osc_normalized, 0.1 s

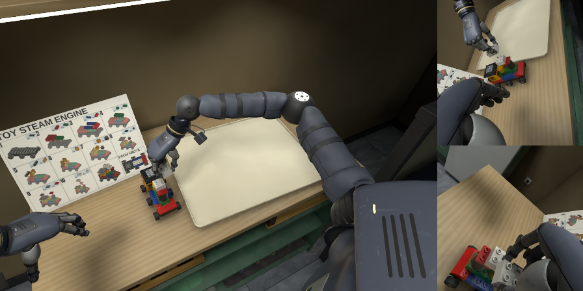R 600 -211 169, -1 -1 -100, 52 86 -1, 15, tips 18 26 124, 21 66 126, 7 45 63, -10 43 56, -22 42 51. L 614 131 254, 0 0 -100, 8 100 0, 96, tips 15 12 123, 21 -106 124, 4 -106 125, -13 -107 122, -28 -104 102. Base. Camera 216 192 818, 32 -63 -71, -89 -46 2

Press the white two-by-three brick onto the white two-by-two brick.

[0.027, 0.044, -0.015, 0.000, 0.000, 0.000, 1.00, 0.000, 0.000, 0.000, 0.000, 0.000, 0.000, 0.000, 0.000, 0.000, 0.000, 0.000, 0.000, 0.000, 0.000, 0.000, 0.000, 0.000, 0.000, 0.000, 0.000, 0.000, -1.00, 0.000, 0.000, 0.000, 0.000, 0.000, 0.000, 0.000, 0.000, 0.000, 0.000, 0.000, 0.000, 0.000, 0.000, 0.000, 0.000, 0.000, 0.000]
